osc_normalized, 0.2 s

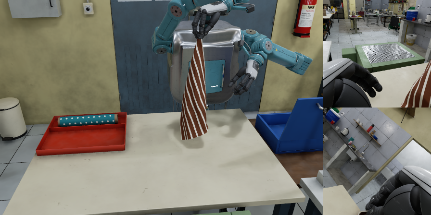R 555 -134 462, 16 -39 -91, 34 -84 42, 0, tips 14 41 125, 21 49 125, 5 51 125. L 531 18 241, 0 -68 -73, -100 0 0, 45, tips 15 -17 124, 21 -77 125, 4 -77 125. Base. Camera 1532 -347 685, -89 6 -46, 8 100 -2

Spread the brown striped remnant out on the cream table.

[0.000, 0.000, 0.000, 0.000, 0.000, 0.000, 0.99, 0.000, 0.000, 0.000, 0.000, 0.000, 0.000, 0.000, 0.000, 0.000, 0.000, 0.000, 0.000, 0.000, 0.000, 0.000, 0.07, 0.000, 0.000, 0.000, 0.000, 0.000, 0.000, 0.000, 0.000, 0.000, 0.000, 0.000, 0.000]
